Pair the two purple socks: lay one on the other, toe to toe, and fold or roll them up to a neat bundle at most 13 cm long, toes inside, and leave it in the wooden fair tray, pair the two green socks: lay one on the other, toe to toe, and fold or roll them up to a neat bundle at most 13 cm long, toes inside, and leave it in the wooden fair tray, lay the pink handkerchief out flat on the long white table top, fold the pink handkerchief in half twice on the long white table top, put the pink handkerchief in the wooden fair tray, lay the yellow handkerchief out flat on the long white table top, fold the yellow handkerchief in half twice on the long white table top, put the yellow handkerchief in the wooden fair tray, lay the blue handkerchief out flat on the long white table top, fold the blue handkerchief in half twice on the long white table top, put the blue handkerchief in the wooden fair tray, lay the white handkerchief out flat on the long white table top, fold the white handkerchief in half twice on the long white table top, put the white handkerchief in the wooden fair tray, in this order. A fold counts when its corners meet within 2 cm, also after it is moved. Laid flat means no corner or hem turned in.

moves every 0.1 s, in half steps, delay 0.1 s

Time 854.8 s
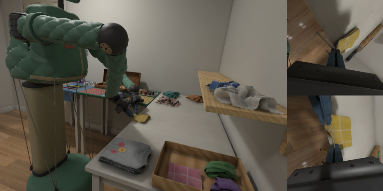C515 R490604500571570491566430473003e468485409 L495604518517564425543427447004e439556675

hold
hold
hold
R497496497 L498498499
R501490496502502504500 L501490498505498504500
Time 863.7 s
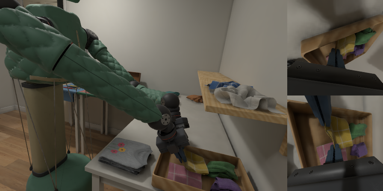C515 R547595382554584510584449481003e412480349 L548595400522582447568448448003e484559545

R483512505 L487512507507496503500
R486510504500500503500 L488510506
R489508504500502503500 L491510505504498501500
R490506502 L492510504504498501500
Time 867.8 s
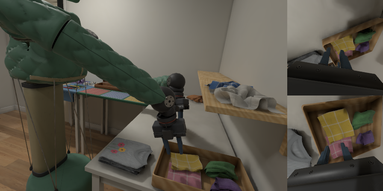C515 R537585379533594503590470469036e412469348 L545577416505592460564466431030e494550554

R498494506 L498494506
R499494507 L499494507
hold
hold
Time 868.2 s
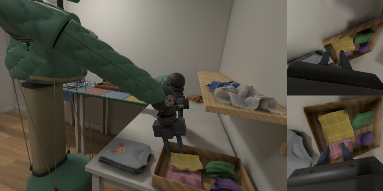C515 R537584380533594503590469469036e412469349 L545576417505592460565466431030e494550554

hold
R480468515497502495504 L490464525495496496507
R463438530495502491509e464494481 L482432547493494492514
R460416537492504488500e456494478 L482414560492492488500
R467420535492504488505e469492485 L484416554492492488515
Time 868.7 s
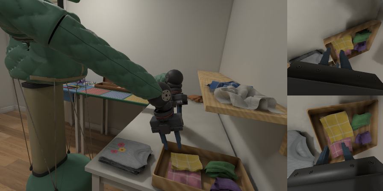C515 R533577383537593500588465469045e404466344 L544568423510590457565462434044e495551563

R481420533493504489500e488478496 L495418547493492489500
R492424529495504491504e493474499 L503424541493492489504
R505414529493502489500e502472504 L510420536493490489500
R509412530493502489504e509476508 L514422534496488492504
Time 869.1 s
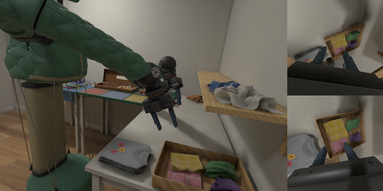C515 R530562389544590495584457468054e400461343 L543553432519587454565454440055e497549570

R515402535493502489500e512468510 L516414531496488492500
R517400537495500491504e517466514 L518416532496488492504
R518398538495500491500e519464515 L519416531495488491500
R521402538493502489504e525468517 L520420526495488491504
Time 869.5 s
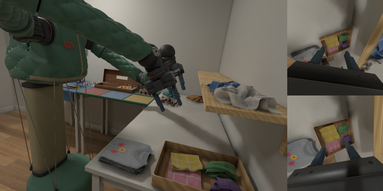C515 R533543395550586490581449470062e399454344 L546537438529584453567448447063e501544574

R522410533493502489500e526470519 L522428520495486491500
R523422529495502491500e525474517 L525434517496486492500
R525434523496500492500e531482519 L524446512498488493500
R532442518497500495500e536486522 L531450509499490494500
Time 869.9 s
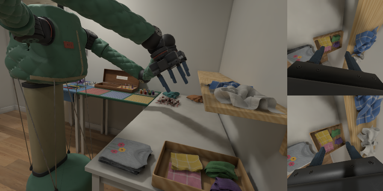C515 R538523402557581486576442471066e402444347 L552520443539580454568441457067e505537575

R540448511498500496500e540486524 L537460505501492496500
R551450507498500496504 L548462501501492496504
R556458504 L555464496501492496500
R555466498500500497500 L552472493500492497500
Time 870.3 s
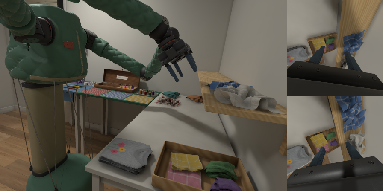C515 R546514404559579485574439472066e406441350 L559513443544579457569440460068e507532573

R537478499 L532480495
L510492500
R497494503498500499500
R496494505
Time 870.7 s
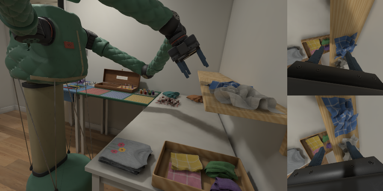C515 R554510403560579485574439472070e410440353 L567510441546578458570439462071e508528570

hold
hold
hold
hold
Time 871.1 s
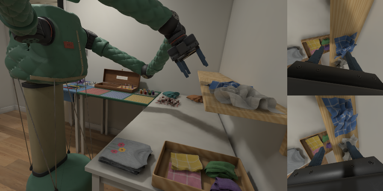C515 R554510404560578485574438472070e411440353 L567510441546578458570439462071e508528570

hold
hold
hold
R496496502 L497496503
hold
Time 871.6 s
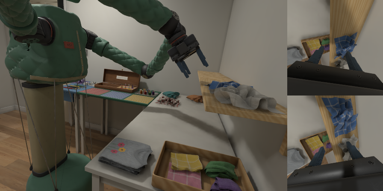C515 R554510403560578485574438472070e411440353 L567510441546578458570439462071e508528570

L496496502
hold
hold
hold
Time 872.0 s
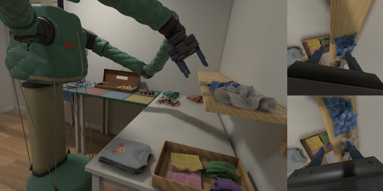C515 R554510403560578485574438472070e411440353 L567510441546578458570439462071e508528570

R519532508498498493508 L518530494495498493503
R542566511498498486516e552546519 L537560483492498488506
R551580510498498483500 L542574483491498485500
R543560507497496485500 L535556485491500485500
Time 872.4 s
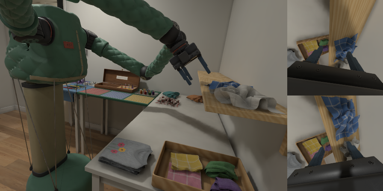C515 R561521404566574485569433474086e416447355 L573520438552573456566433466077e506533570

R530540504498498490500 L522538492493500489500
R519524502 L511522496
R514518501 L507516498
R513514500 L506516499
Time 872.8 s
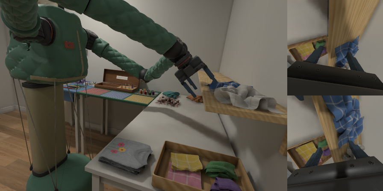C515 R567528404569571485566429475086e420452356 L576527436555569454563429468077e504537571

R513516500 L506516499
R509514502 L503514500
R503512503e523514513 L500512500
R499508502e517508511 L499508502
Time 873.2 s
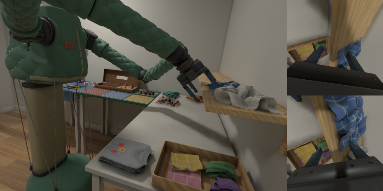C515 R569531404569571485566430475086e422454357 L578530436555569454563429468077e503539571

R496506502 L497506503
R497504503 L497506503
R497502503
hold
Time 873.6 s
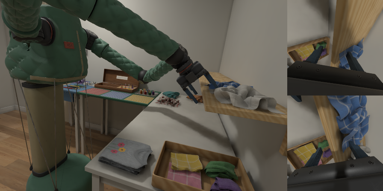C515 R569533404569570485566429475086e423454357 L577532436555569454563429468077e503540571

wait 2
L497498503
R499498504
R499500504 L497500503
R497502503 L499500502
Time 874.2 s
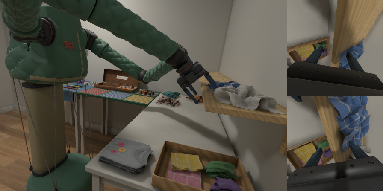C515 R569534404569571485566429475086e423455357 L577533436555569454563429468077e503540571

R497502503 L500502503
L497502503
R497500503 L497500503
hold
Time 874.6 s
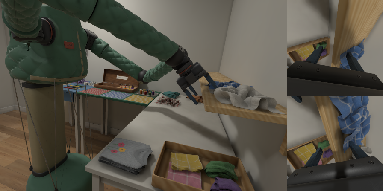C515 R569534404569570485566429475087e423455357 L578533436555569454562429468077e503540571

R499500502
hold
hold
hold
L500500503
R497502503
L497500503
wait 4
R495500503 L498500506
R489500507 L493500512
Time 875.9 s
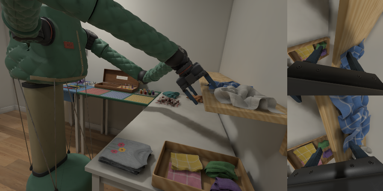C515 R569534404570570484566429475087e423455357 L577534436556569453562428468077e502541571

R482500509 L489500517
R480500512 L488500518
R480500512 L489500517
R480502512 L489500517
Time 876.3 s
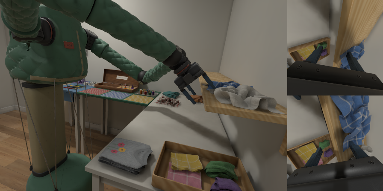C515 R566534405570570484566429475087e421455356 L576534438556569453562428468077e502542574

R480500509 L489500517
R481500511 L489500517
R481502511 L491500518
R481502511 L491500518
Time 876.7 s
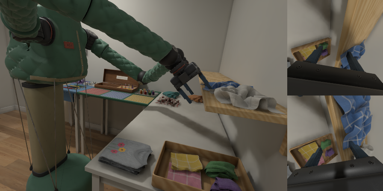C515 R562534407570570484566429475087e419456355 L574534441556569453562428468077e501543577

R480502509 L488500518
R480502509 L488500518
R484502507 L492500514
hold
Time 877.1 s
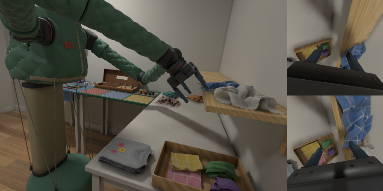C515 R559534408570570484566429475087e417456353 L572534444556569453562428468077e501544580

R496502505
L497500503
hold
R496502505502498501500
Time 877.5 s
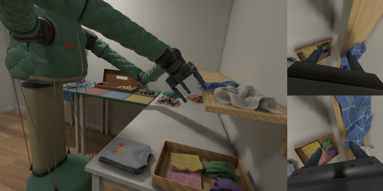C515 R558534408570570484566429475087e417456353 L572534444556569453562428468077e501544580

R495502503502492501500
R493502502502486501500
R492502501500482503500
R492502501500482503500
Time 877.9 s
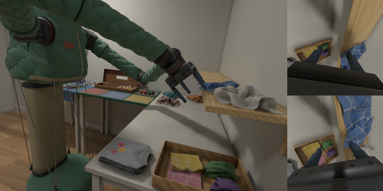C515 R558534408571570489567429479087e415456352 L572534444556569453562428468077e501544580

R492502504500482503500
R492502504500482503500
hold
hold
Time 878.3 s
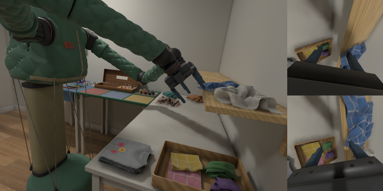C515 R556534408571570498569429488087e412456350 L572534445556569453562428468077e501544580

R499502504502498501500
hold
R497502503
hold
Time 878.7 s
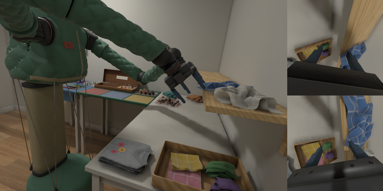C515 R557534408572570499569429488087e412456350 L572534444556569453562428468077e501544580

R496502505500504503500
R495500506499506504500
R492500507499508504500
R492502507
R493502505500504503500
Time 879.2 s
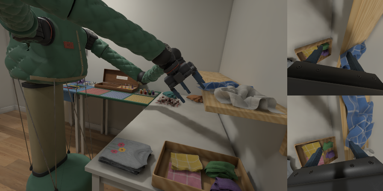C515 R556534409571571496569429486087e412456350 L572534444556569453562428468077e501544580

hold
hold
R501496506499506502495 L500494503500500503497
R503488505499512502489 L500490503499500504495
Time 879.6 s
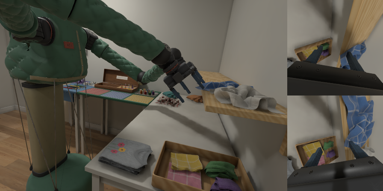C515 R556534409571571495569430485087e413456351 L572534444556569453562428468077e501544580

R506484505499516502500 L497488503
R507484503497516500490 L497486503500498503491
R513484503497514500500 L503486500
R518486499497512500490 L509488495500496500492
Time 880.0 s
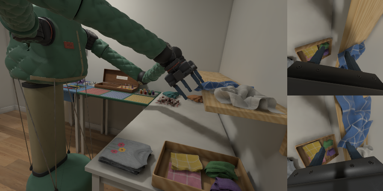C515 R557532409569571487568430478066e417455353 L572532444554570454564430469063e502543579

R528488494497512500500e540496527 L516488493501494498500
R531490494496512499490 L519488489503494497491
R528488494496512499500 L519488492503494497500
R518490497497510500486 L514488496500496497486
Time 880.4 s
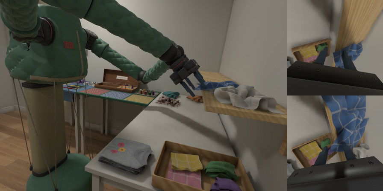C515 R563530408568570479566429474046e422453357 L576530442557570456564429470046e503540575

R507484501498506499500 L504486501
R493488505498502499490 L495488503500498500490
R488486506500500500490 L489486507500498500486
R488488506500500500490 L487482507500500500490
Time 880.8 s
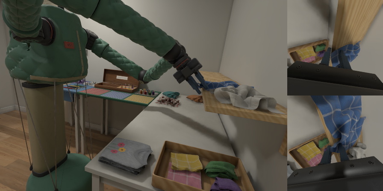C515 R565528407567570476564429472022e423452358 L577529442558570458564429471027e503540574

R488488508500500500490 L484480507500500500490
R488490508500500500478 L488488508500500500492
R491494505 L491494505500500500484
R493496505 L495496506
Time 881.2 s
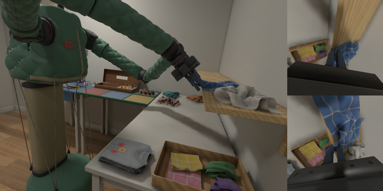C515 R562527408567570476564429472012e422452357 L574526443559569458563428472003e503539575

hold
L497504503
hold
hold
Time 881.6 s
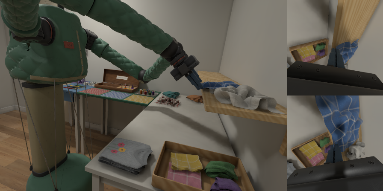C515 R562527408567570476564429472002e422452357 L574525443559569457563428472002e503540575

hold
R497488507498500499500 L498498509
R497480510 L499492517
R495474516 L500486526503502503500
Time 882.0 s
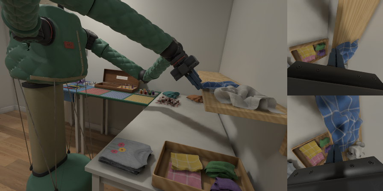C515 R562526409567570476564429472002e421451357 L574525443559569457563428472002e503540575

R494474521 L499482533
R491474527500498500500 L496476543502498501500
R486472533500496500500e514486514 L493474553503496500500
R483472540500496503500e516484515 L493472566504496501500
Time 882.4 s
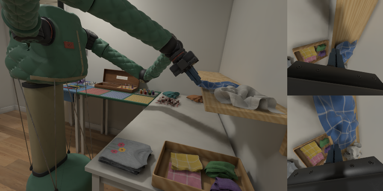C515 R561521413568570476564428473002e421448358 L574522451558570459564429471002e504538582

R480472548499494504500 L491472578503496503500
R480476551499494504500 L490476582503496503500e499494556
R478482556500494503500 L488484585503496503500e498494560
R478490562499496504500 L485488588505498504500
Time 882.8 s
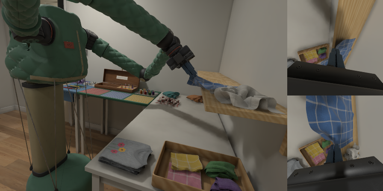C515 R557516423567571479567430475002e423444360 L572517467559572462566431471002e504537595

R475494570499498507500 L481494587505500507500
R473494575499498507500 L478494588505500507500
R470494579499498507500e538492533 L474496590505500504500
R467496582499496507500e538492533 L469496586505500504500
